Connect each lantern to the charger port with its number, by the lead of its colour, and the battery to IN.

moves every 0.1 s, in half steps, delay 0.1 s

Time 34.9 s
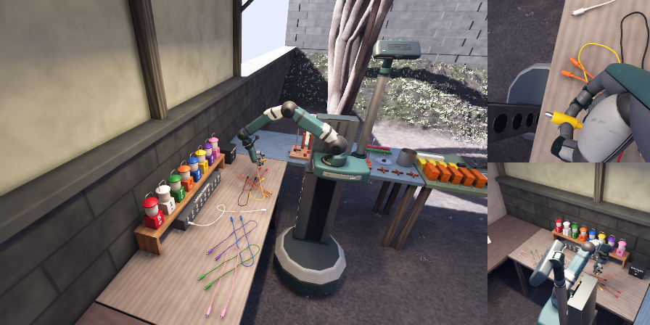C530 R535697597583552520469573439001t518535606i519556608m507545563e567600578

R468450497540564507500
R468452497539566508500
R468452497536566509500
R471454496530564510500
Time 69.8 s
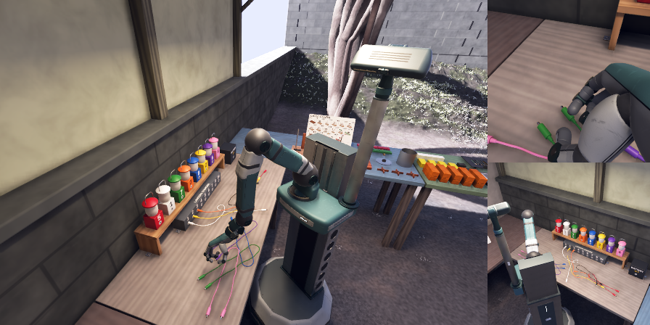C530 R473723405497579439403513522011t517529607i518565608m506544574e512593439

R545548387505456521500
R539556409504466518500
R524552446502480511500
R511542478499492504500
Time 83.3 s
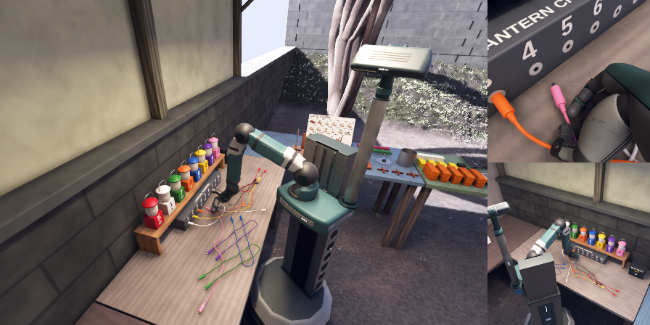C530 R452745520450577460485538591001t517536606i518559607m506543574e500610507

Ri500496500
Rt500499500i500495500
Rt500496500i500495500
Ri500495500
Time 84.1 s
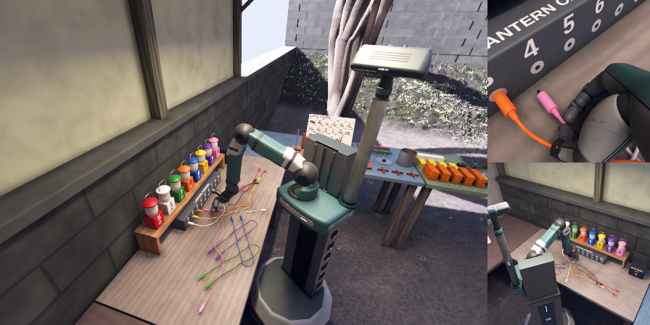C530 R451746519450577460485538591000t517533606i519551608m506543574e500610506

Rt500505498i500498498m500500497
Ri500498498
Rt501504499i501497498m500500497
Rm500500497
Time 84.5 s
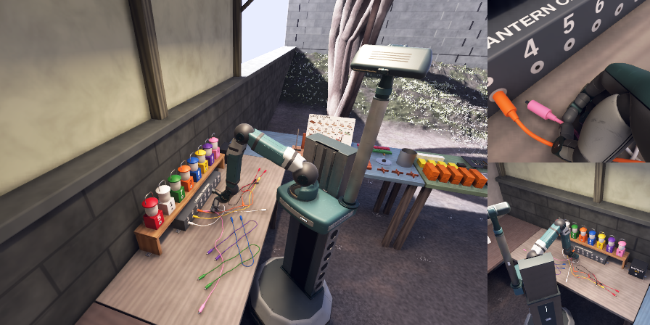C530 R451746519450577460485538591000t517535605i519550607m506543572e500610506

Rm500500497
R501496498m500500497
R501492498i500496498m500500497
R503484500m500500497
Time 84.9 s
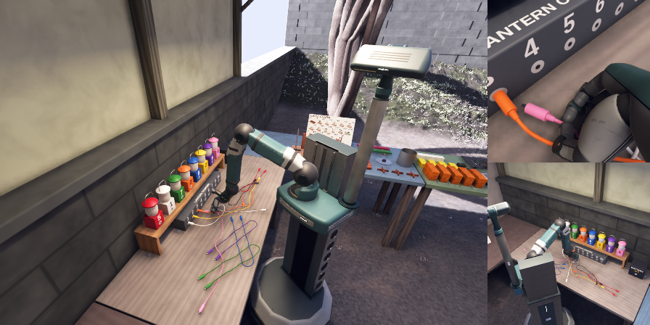C530 R452745519450577460485538591000t517536606i520550608m506544568e500609506

R504474495503498500500t500504499
R504462488506490499500i501496497m500501498
R501456471511476495500t501505498m500501498
R498460449520456492500i501495497
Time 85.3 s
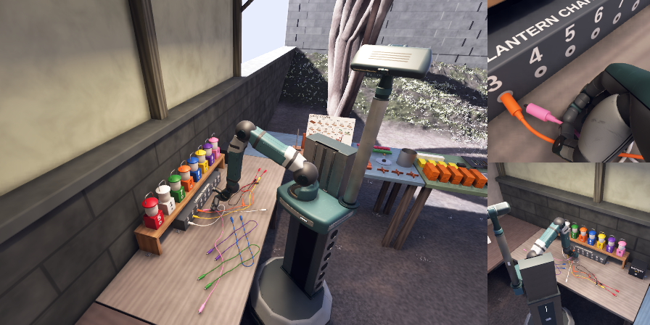C530 R452739517453578459480536591000t517536606i519550608m506544565e503602504

R492468433527442493500
R491476427530436492500m500500499
R492486425532434493500t501505498i501495496
R492494425532434493500t501506498i501494496
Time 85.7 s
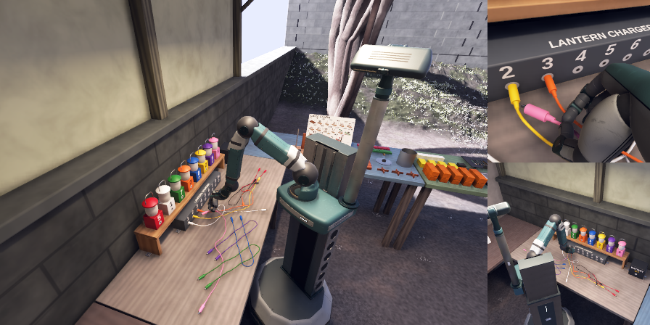C530 R452733504475589461445520581000t517536606i519550608m506545564e503596495

R494502424532434493500m500500499
R494508424531436495500t501506497
R494516424531436498500t501507497i501493495
R496524423533434499500
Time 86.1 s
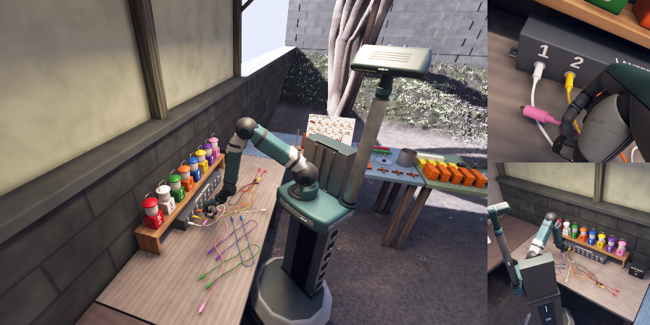C530 R452734489494597477413506549000t517536606i519550608m506545563e501597486

R498532427531438498500t501508496i501492494
R497540439526448499500
R498544454519462501500
R499538474509480501500
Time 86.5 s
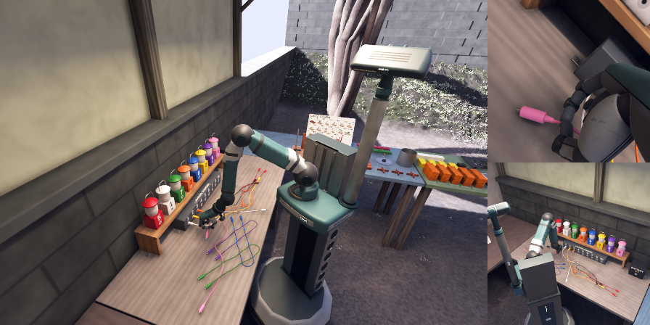C530 R452742477501600498400501510000t518536606i520550608m506545563e496604478

R503528490
R501516496
R498508499
hold
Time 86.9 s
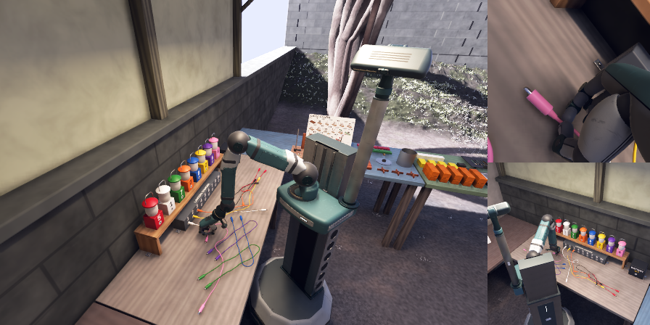C530 R452747475500600500400500505000t518536606i520550608m506545563e494607477

R502502501
hold
hold
R500500500
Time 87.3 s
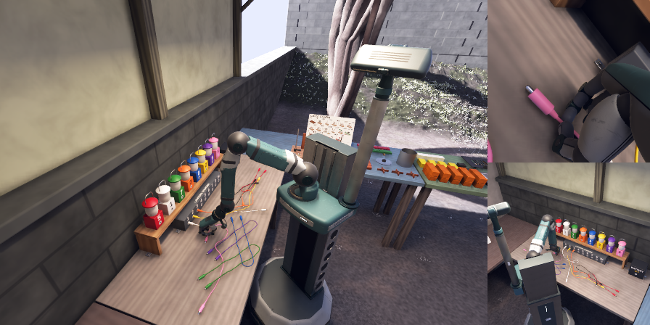C530 R452747475500600500400500505000t518536606i520550608m506545563e494608477

hold
hold
hold
hold
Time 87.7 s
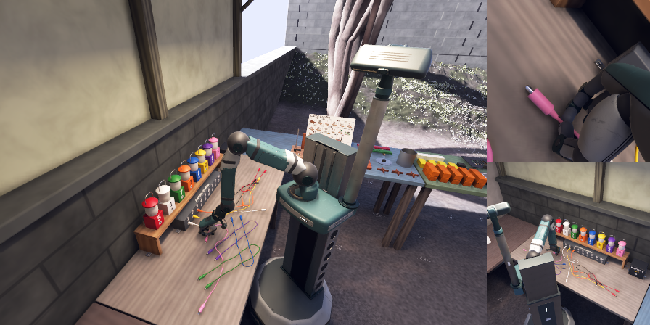C530 R452747475500600500400500505000t518536606i520550608m506545563e494608477

hold
Rt501506497i501495496m500500501
Rt500500499i499504498m500499505
Rt500494500i498512499m500498508
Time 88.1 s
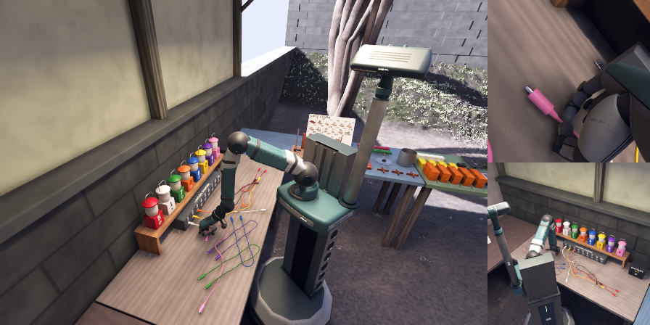C530 R452747475500600500400500505000t518537606i522550608m506544564e494608477

Rt499492502i496515500m500500507
Rm500500506
Rt500496500m500501505
Rm500500503
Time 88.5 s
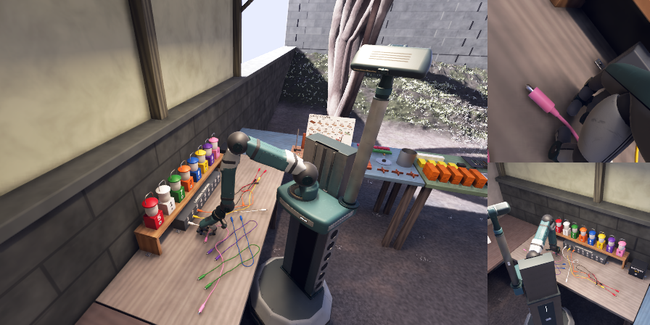C530 R452747475500600500400500505010t517529607i518565608m506543573e494608477

hold
R500494497
R500486493500498500500
R501488478500494500500
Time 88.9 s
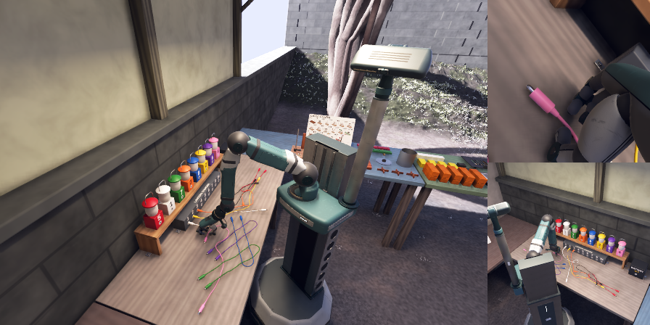C530 R452746474500600500400500504011t518529606i518565608m506544574e494606476

R498498462500490500500
R498510462500490500500
R498516472500494500500
R499514484
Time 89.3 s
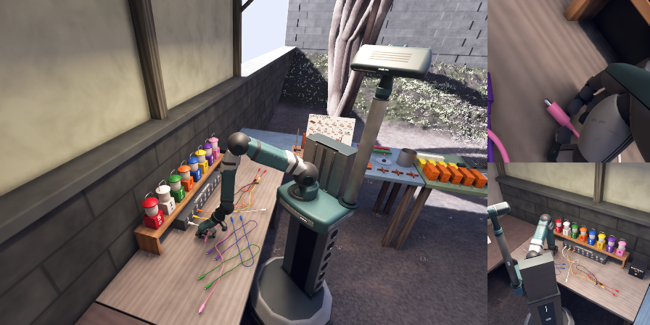C530 R451747467500600500400500498011t518529606i518565608m506544574e494608472

R500508493
R501504498
hold
R500504500
hold
Rt500501500i499500501
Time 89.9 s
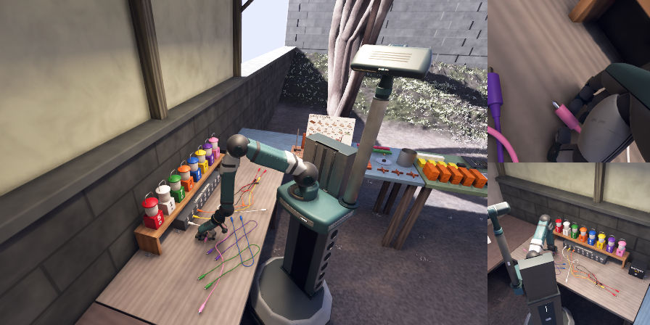C530 R451748467500600500400500498011t518529606i518565607m506544574e493609471

Rt500505500i500496501
hold
Ri500496501
Ri500496500
Rt500501500i501496500
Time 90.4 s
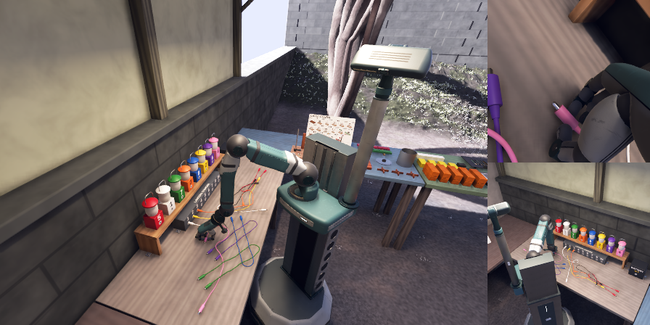C530 R451748466500600500400500498004t518533606i518562607m506544574e493609471

Rt500496500i501496500
Rt500498500i500500501
Rt500500499i499500500m500500498
R503504500498502499500i499500500m500500497
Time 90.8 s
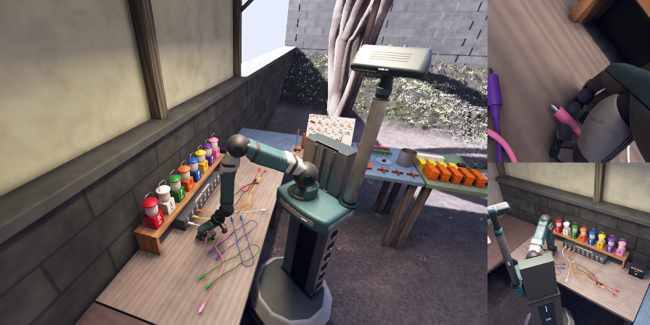C530 R451748466500600500400500498005t518531606i519559607m506544574e493609471

R502504501496508499500t500502500i500499500m500500497
R503504502488516499500m500500497
R503504502480528500500m500500497
R503504502473536503500t500501500i500499500
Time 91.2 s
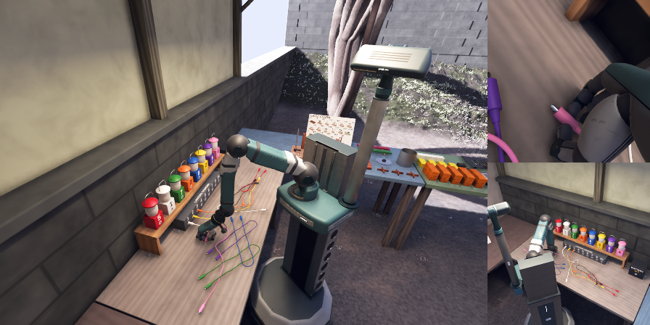C530 R451748466499600494400500507003t517533606i518559607m506544570e493609472

R502504504471540506500t501501500
R503504502470542508500
R502504501467542511500i500498500
R502504501467540515500
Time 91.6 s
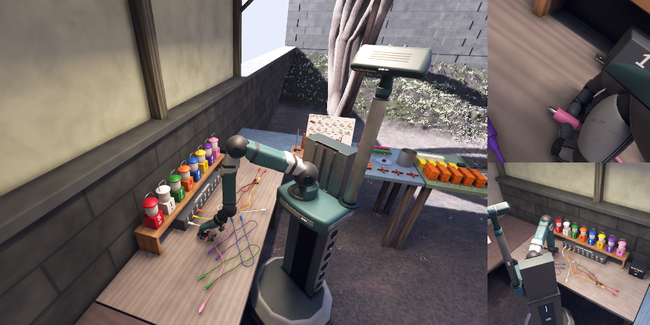C530 R451748466490596473406500535002t518534605i518559607m506544569e492612473

R503506502465538517500
R503506502467534518500
R503506502469530519500
R502506501474522518500
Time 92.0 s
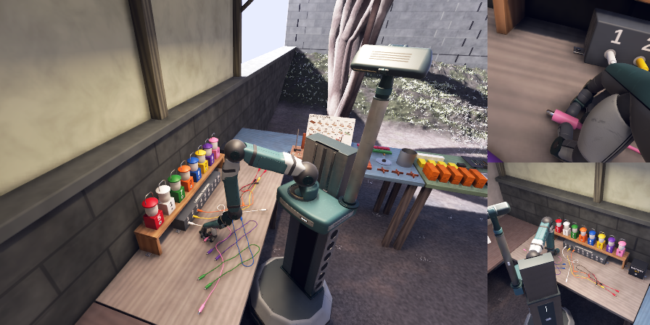C530 R451748465469585457419500558002t518534606i518558607m506544568e489618474

R502506501483514513500
R502506501491508506500
R502504501496504502500
hold
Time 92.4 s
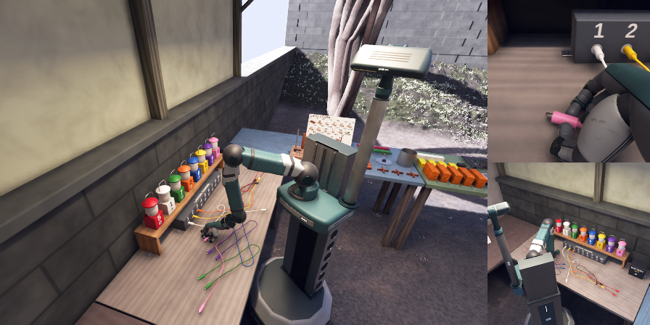C530 R450748465458577452424500565002t518534606i518558607m506544568e488622474

hold
R502502501t499502499i500498499
R500498500t500506498i501495498
R500486500t501510496i502491496m500501498
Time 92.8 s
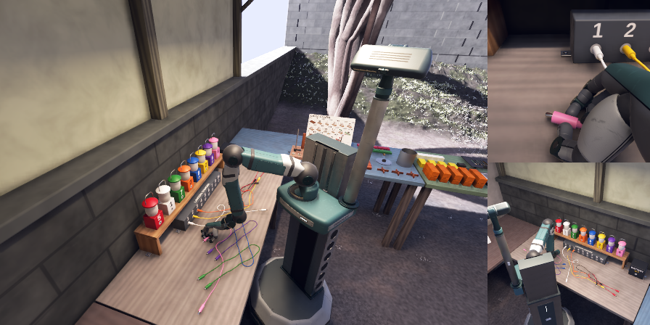C530 R451748465458577451424500565002t518534606i518558607m506544568e488622474

R500470500t501509496i502492496m500500497
R500446503498502499500t501509496i502491496
R500426510497504498500m500500497
R501406526492512494500
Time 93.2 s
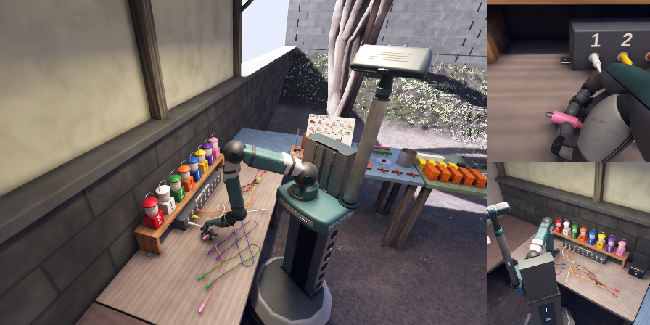C530 R450739466458577451425501566000t518535606i520557607m506544566e492610475

R502392546485522489500t501510495i500491495m500501498
R501396570479536482500i500490495m500501498
R503412591472546477500t502511494i501490494
R504438607469554475500
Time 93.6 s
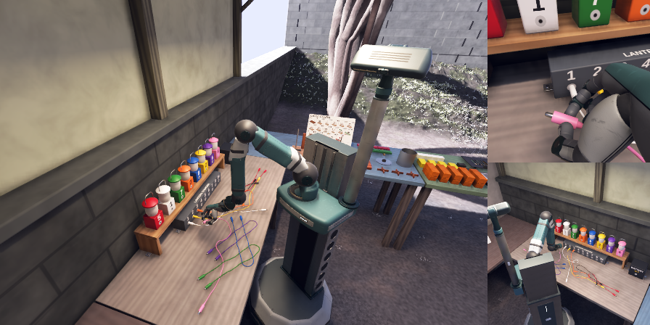C530 R451718477455575450441517579001t517535606i519557607m506545563e508587481

R505466615467560474500
R507504619466562475500
R510536619468562477500
R511566611471558479500
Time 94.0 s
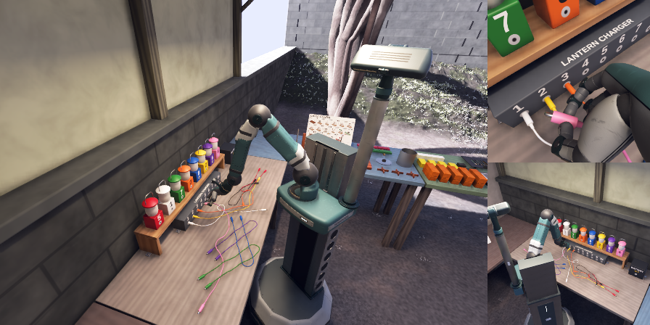C530 R452713500447571454484545588001t518535606i521557607m506545562e515583492

R510586601474552481500
R502598586482542484500
R492598566487530491500
R484578543494516495500
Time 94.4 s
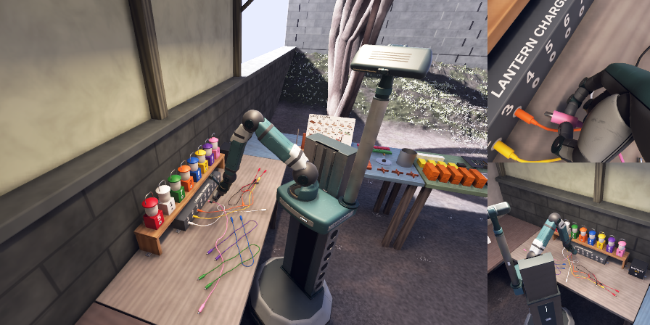C530 R452731519441571461520559578001t518535606i521557607m506545562e506598503

R482552524
R487528515
R493514510500500500500
R496504505
